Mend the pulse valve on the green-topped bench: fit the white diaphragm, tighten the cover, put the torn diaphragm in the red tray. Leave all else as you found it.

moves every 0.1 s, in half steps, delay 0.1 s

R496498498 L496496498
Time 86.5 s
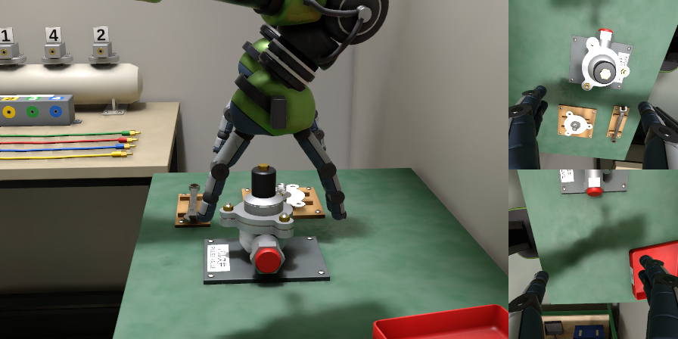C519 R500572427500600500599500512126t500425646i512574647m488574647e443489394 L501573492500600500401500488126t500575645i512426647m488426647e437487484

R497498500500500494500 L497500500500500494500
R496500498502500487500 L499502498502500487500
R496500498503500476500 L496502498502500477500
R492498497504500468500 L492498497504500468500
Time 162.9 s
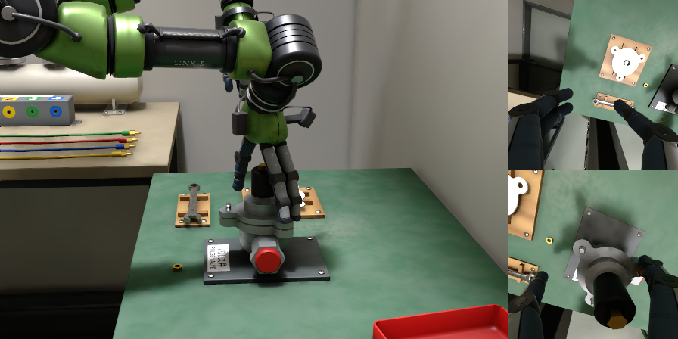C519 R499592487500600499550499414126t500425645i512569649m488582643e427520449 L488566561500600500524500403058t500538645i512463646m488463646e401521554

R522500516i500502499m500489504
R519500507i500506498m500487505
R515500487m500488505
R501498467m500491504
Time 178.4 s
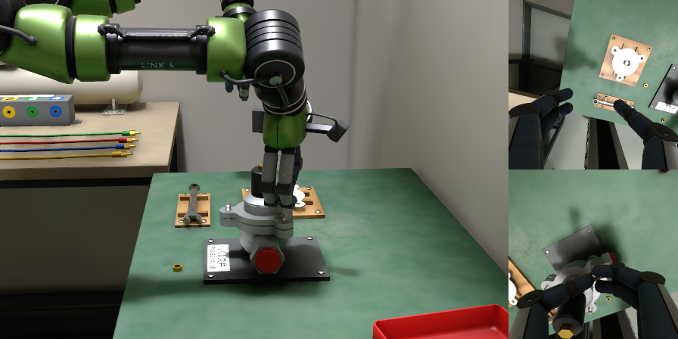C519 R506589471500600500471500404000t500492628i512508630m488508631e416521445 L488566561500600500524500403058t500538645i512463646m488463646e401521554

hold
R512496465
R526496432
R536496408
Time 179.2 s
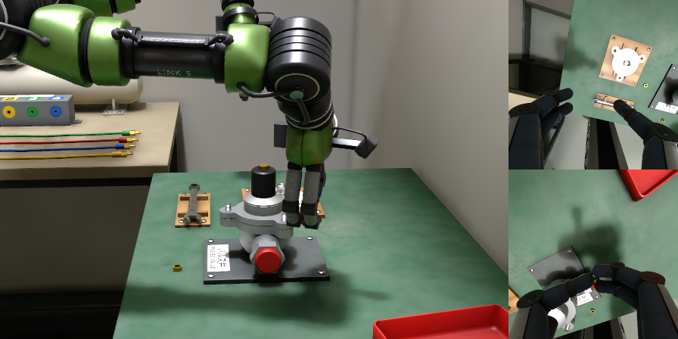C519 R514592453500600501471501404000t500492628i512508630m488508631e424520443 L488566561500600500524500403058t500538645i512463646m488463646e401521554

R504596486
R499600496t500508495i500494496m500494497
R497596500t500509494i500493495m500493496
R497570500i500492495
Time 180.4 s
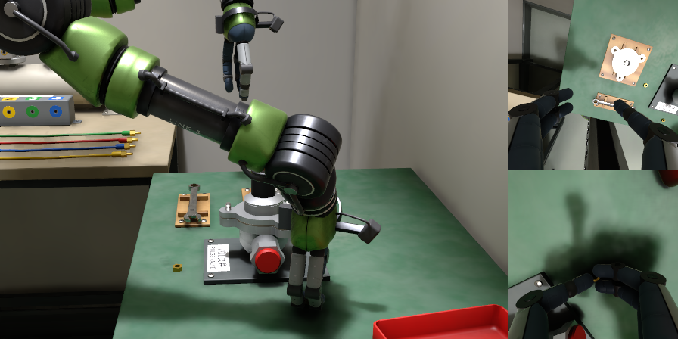C519 R515616451500600500471500404002t500490628i512509630m488510631e434518442 L488566561500600500524500403058t500538645i512463646m488463646e401521554

Rt500491501i500509500m500508500
hold
hold
hold
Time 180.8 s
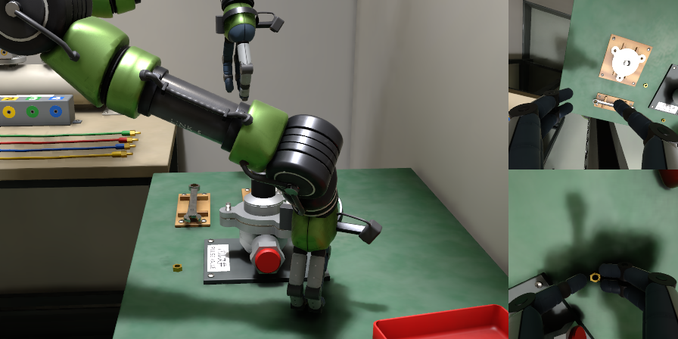C519 R515616451500600500471500404018t500482629i512517630m488517631e434518442 L488566561500600500524500403058t500538645i512463646m488463646e401521554

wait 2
R497492500t500495500i500505500m500505500
R497482500
R497466500
R497452497 L499498496
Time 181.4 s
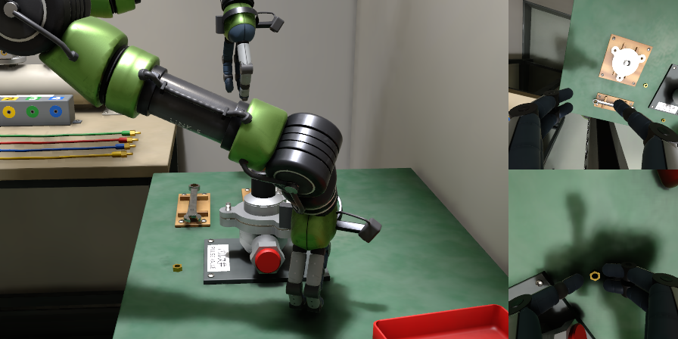C519 R515614451500600500471500404027t500477629i512522630m488522631e433519442 L488566561500600500524500403058t500538645i512463646m488463646e401521554

R495440485 L500500473
R492430470 L505500442
R489410448 L508502403
R483392432499498498500 L513502372
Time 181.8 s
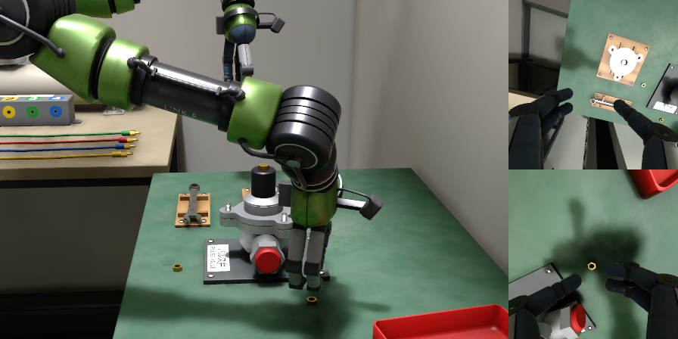C519 R514604448500600500471500404029t500476629i512523630m488523631e427520442 L489566555500600500524500403058t500538645i512463646m488463646e401521554

R482386428499492493500 L514502355
R478396435495478485500 L516502348
R479426455493452477500 L515502347
R483458475488428471500 L515502347
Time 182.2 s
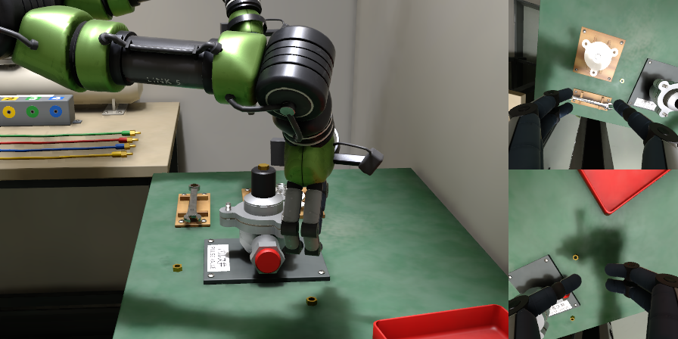C519 R512586436506600500478501402029t500476629i512523630m488523631e421521442 L492567531500600501524501403058t500538645i512463646m488463646e403521555

R487478488482412470500 L515502347
R488486495477406470500 L516502348
R487488498471406470500 L516500348
R487488498467406471500 L516502351
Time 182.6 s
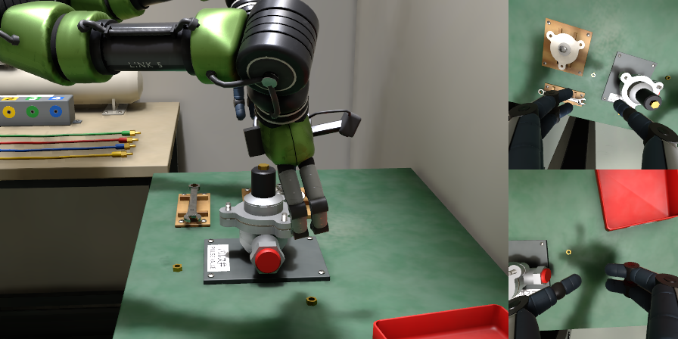C519 R510582434525597497527490404029t500476629i512523630m488523631e417521443 L496568506500600501524501403058t500538645i512463646m488463646e412521551

R485488498461408470500 L514510366
R486488496458410473500 L509518389
R486488496456412483500 L505526429
R487486498455412494500 L501526467
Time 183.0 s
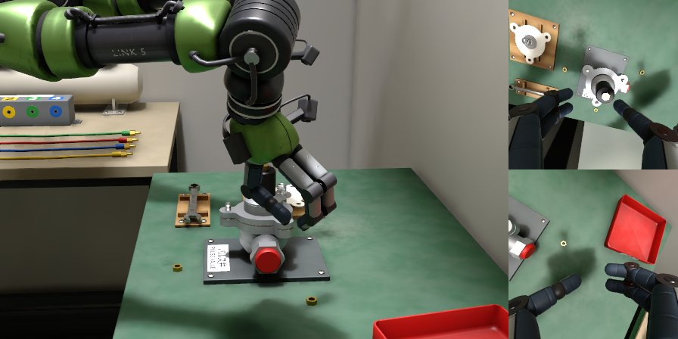C519 R508580433544590495568463436029t500476629i512523630m488523631e411521445 L498570483500600501524501403058t500538645i512463646m488463646e421519544

R487486498451414495500 L499518493
R487488498449416494500
R487488498448416495500 L500502503
R487486498449416502500
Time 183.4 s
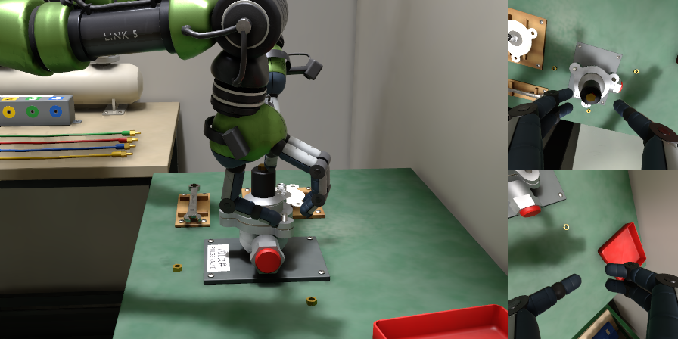C519 R507578432551586494585449489029t500476629i512523630m488523631e407521445 L499573481500600500524500403058t500538645i512463646m488463646e421519544

R489486496450416512500
R490486495453416522500
R492486494457414530500
R493486495462414536500
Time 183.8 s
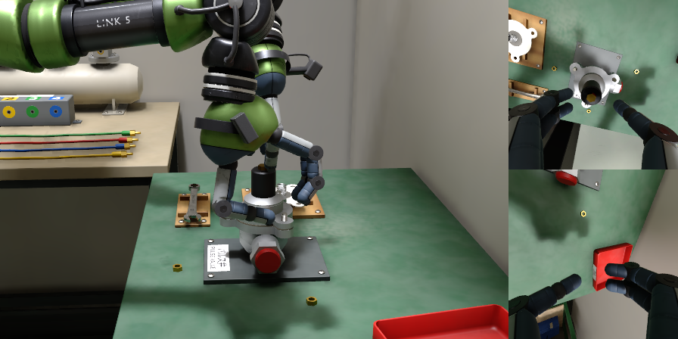C519 R505576431548588494579460546029t500476629i512523630m488523631e406521445 L499573481500600500524500403058t500538645i512463646m488463646e421519544

R492486497465412539500
R492484497469410540500
R490484495476408539500
R490486495480406538500
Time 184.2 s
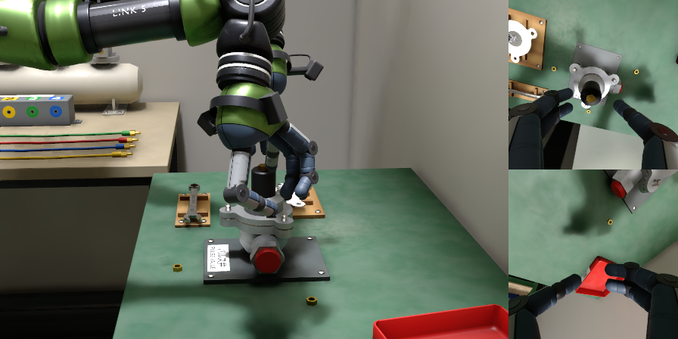C519 R504574430530595496549488586029t500476629i512523630m488523631e410521444 L499573481500600500524500403058t500538645i512463646m488463646e421519544

R490488495485404537500
R490488495489402536500
R490486495494402532500
R489486494497402527500
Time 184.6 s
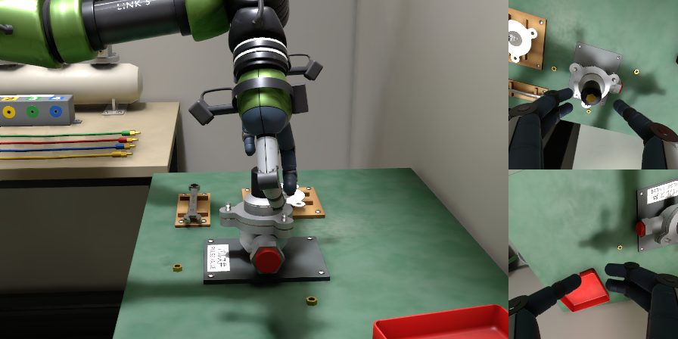C519 R502572429510600499496501600029t500476629i512523630m488523631e410521444 L499573481500600500524500403058t500538645i512463646m488463646e421519544

R488486495498402515500
R488488495498406507500
R489488496498418501500
R492490497500434500500
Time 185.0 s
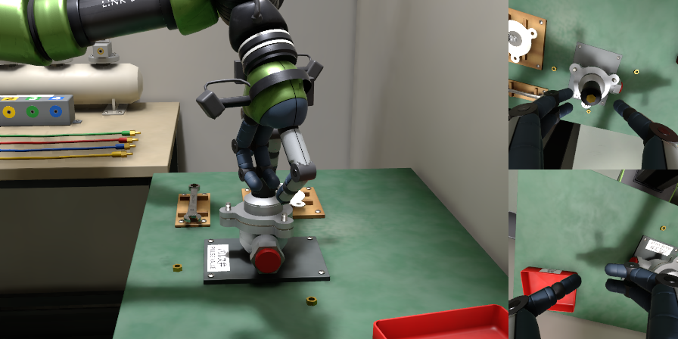C519 R501570428500600500443500582029t500476629i512523630m488523631e403521445 L499573481500600500524500403058t500538645i512463646m488463646e421519544

R495492497499458498500
R496496498
hold
hold
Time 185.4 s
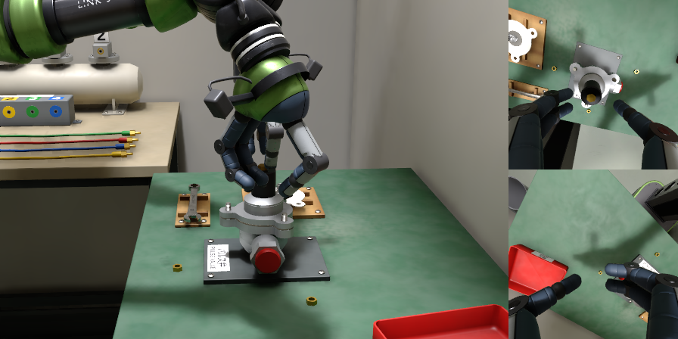C519 R500569428500600500425500566029t500476629i512523630m488523631e401521445 L499573481500600500524500403058t500538645i512463646m488463646e421519544

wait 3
R497498503 L497498503
hold
hold
R497500503
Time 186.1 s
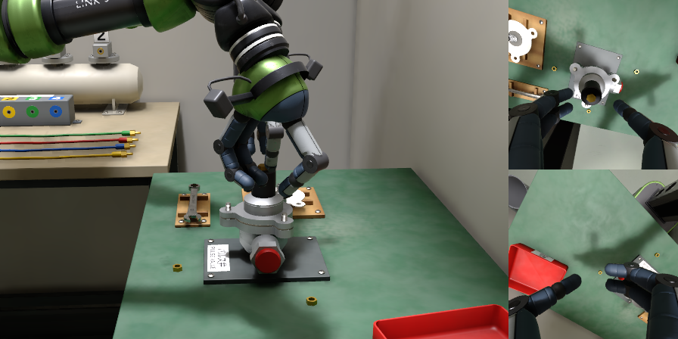C519 R500569428500600500425500566029t500476629i512523630m488523631e400521445 L499573481500600500524500403058t500538645i512463646m488463646e421519544

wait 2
L497522503t500498500i500502500m500502500
L497544503t500489498i500508499m500508499
L497560503t500497500i500502500m500502500
L498556501t500488498i500510499m500510499
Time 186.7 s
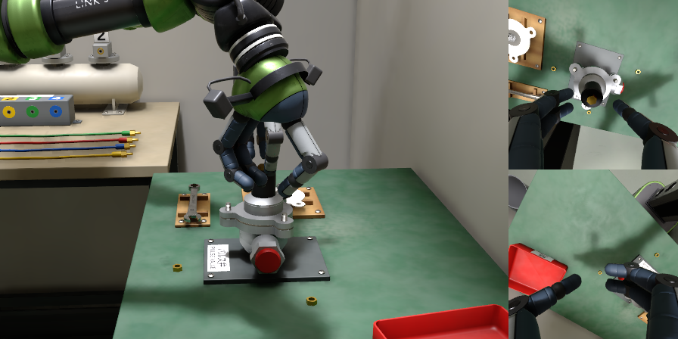C519 R500569428500600500425500566029t500476629i512523630m488523631e400521445 L499578481500600500524500403049t500533644i512467646m488467646e421519544

L498546501t500503501i500500501m500499500
L498532501m500499501
L498518501
Li500498500
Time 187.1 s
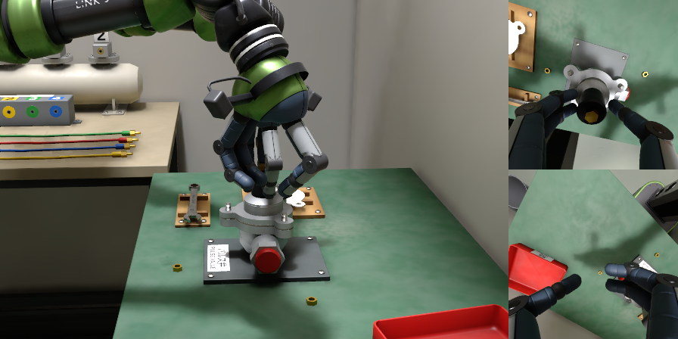C519 R500569428500600500425500566029t500476629i512523630m488523631e400521445 L499585482500600500524500403047t500533645i512468647m488468646e421519544

hold
hold
Lt500496500i500505500m500505500
Lt500488500i500512500m500513500
Li500512500
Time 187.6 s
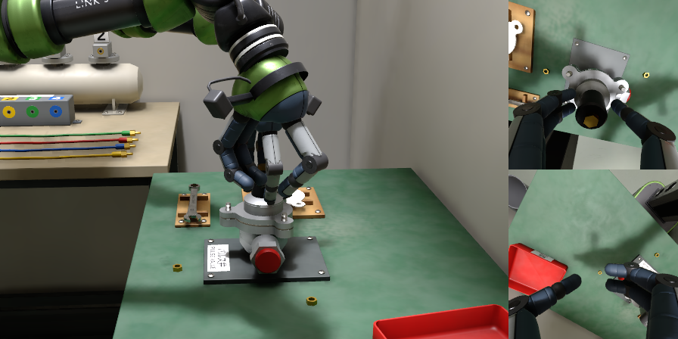C519 R500569428500600500425500566029t500476629i512523630m488523631e400521445 L499586481500600500524500403047t500533645i512469647m488469647e421519544

Lt500488500i500511500m500508500
Lt500495500i500502499m500501499
Lt500495498i500505498m500506498
Lt500485494i500513495m500514495
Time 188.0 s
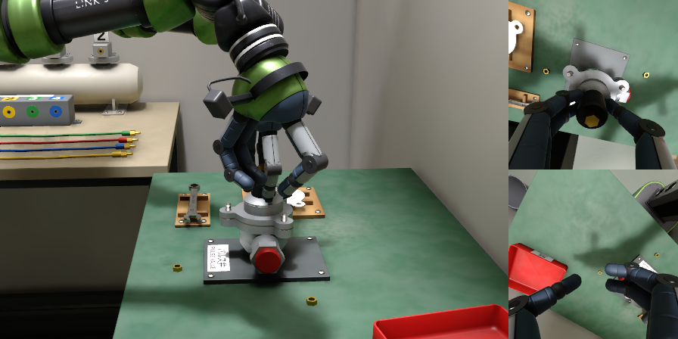C519 R500569428500600500425500566029t500476629i512523630m488523631e400521445 L499586481500600500524500403029t500523645i512477647m488477647e421519544

Lt500476489i500520493m500521493
Lt500474488i500522492m500523492
Lt500474488i500523492m500523492
Lm500524491
R498498501
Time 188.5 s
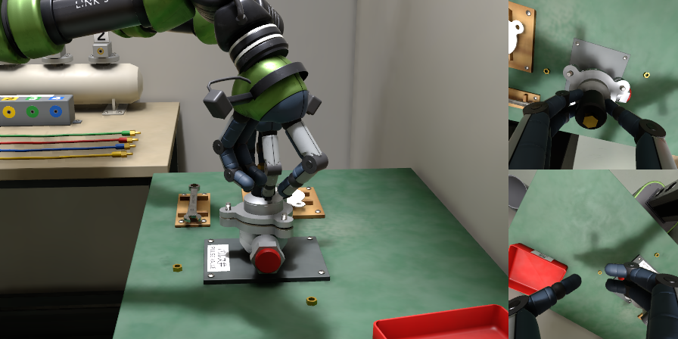C519 R500569428500600500425500566029t500476629i512523630m488523631e400521445 L499586482500600501524501403026t500522644i512478646m488478646e422519544

Li500523491
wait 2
L498498501
L497496500
L497492500
L497486500
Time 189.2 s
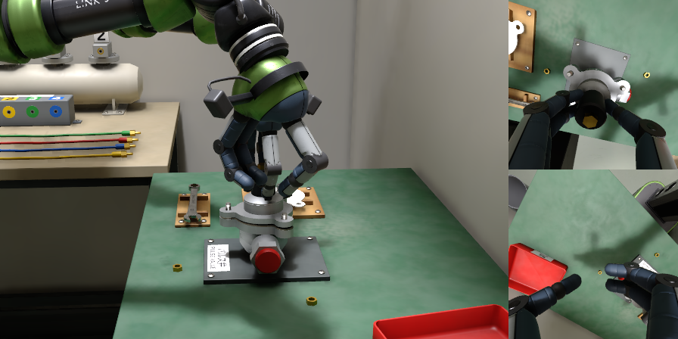C519 R500569428500600500425500566029t500476629i512523630m488523631e400521445 L499585482500600501524501403026t500521644i512478646m488478646e421519544

L498480501
L498474501
L498468501
L497462500
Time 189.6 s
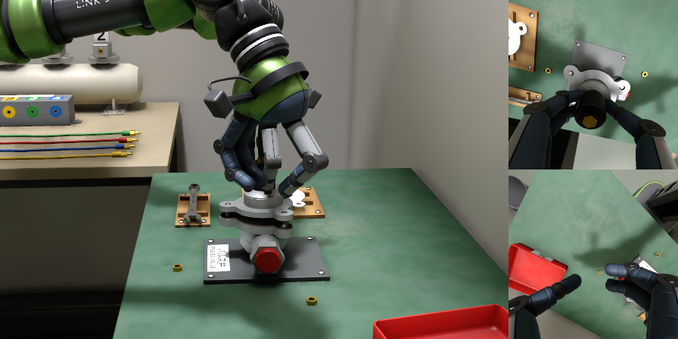C519 R500569428500600500425500566029t500476629i512523630m488523631e400521445 L499582482500600500524500403026t500521644i512478646m488478646e421519544

L499452498
L499446498
L498458501
hold
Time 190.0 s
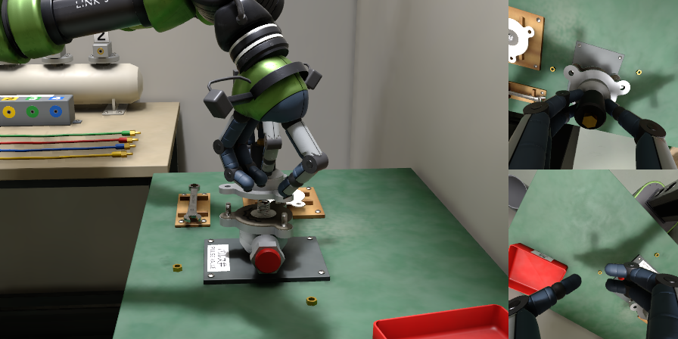C519 R500569428500600500425500566029t500476629i512523630m488523631e400521445 L499574481500600500524500403026t500521644i512478646m488478646e421519544

hold
hold
hold
L499476508
L498456523500498500500
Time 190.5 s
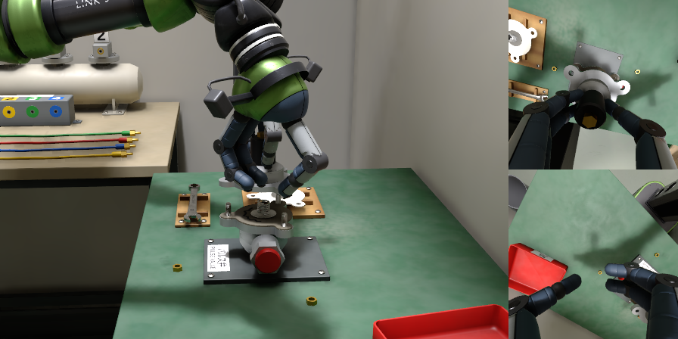C519 R500569428500600500425500566029t500476629i512523630m488523631e400521445 L499573482500600500524500403026t500521644i512478646m488478646e421519544

L497456561500496500500
L496470602500492500500
L495486631500490500500
R497498508 L496488641500490500500
